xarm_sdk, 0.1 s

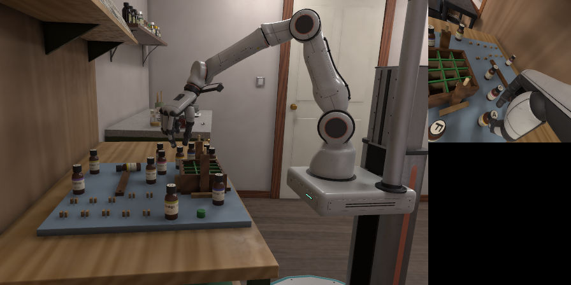R 601 -141 123, 0 0 -100, 79 62 0, 17, tips 22 39 177, 22 92 179, 9 62 105, -14 57 94, -30 55 85. Base. Camera 626 1004 365, -13 -97 -21, -99 13 2
arm.set_servo_cartesian([601.3, -140.6, 123.3, -179.9, -0.1, 128.0])
arm.set_gripper_position(104)
arm.move_thumb(21.7, 39.0, 176.8)
arm.move_index(21.7, 92.3, 178.5)
arm.move_middle(9.0, 61.6, 104.9)
arm.move_ring(-13.9, 57.4, 93.8)
arm.move_little(-30.1, 55.3, 84.6)
base.move(0.0, 0.0, 0.0)

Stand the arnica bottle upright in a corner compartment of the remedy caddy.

arm.set_servo_cartesian([601.3, -140.7, 109.4, -179.9, -0.1, 127.9])
arm.set_gripper_position(63)
arm.move_thumb(20.7, 43.0, 176.8)
arm.move_index(21.6, 85.3, 178.5)
arm.move_middle(8.9, 61.8, 105.2)
arm.move_ring(-14.0, 57.4, 93.8)
arm.move_little(-29.7, 55.3, 84.6)
base.move(-0.1, 0.1, 0.0)
